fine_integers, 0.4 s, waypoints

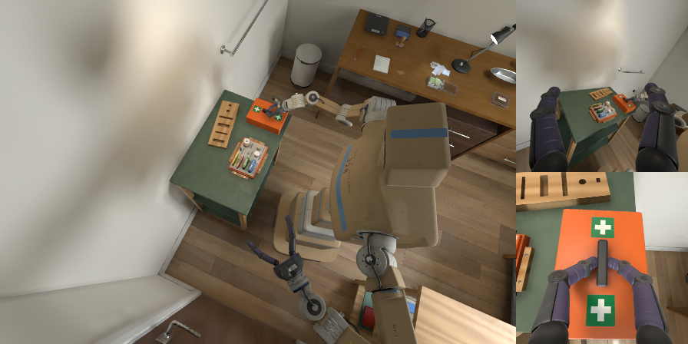R 465 -486 883, 63 -14 -76, -21 -98 0, 10, tips 0 -13 145, 0 14 146. L 358 257 1305, 65 -75 -7, -68 -63 37, 126, tips 0 75 146, 0 -74 147. Base. Camera 404 352 2075, 4 -35 -94, -98 -20 4
46544,-48605,88265,28688,-3064,10475,1016,0,-1318,14522,0,1358,14595,35838,25723,130526,18025,-4394,14127,12610,0,7457,14601,0,-7408,14653,0,0,0

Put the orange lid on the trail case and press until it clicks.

47159,-46154,93179,29753,1353,10852,0,0,155,13834,0,-910,13499,35833,25710,130526,18019,-4385,14126,12610,0,7458,14600,0,-7410,14652,-5,-6,1
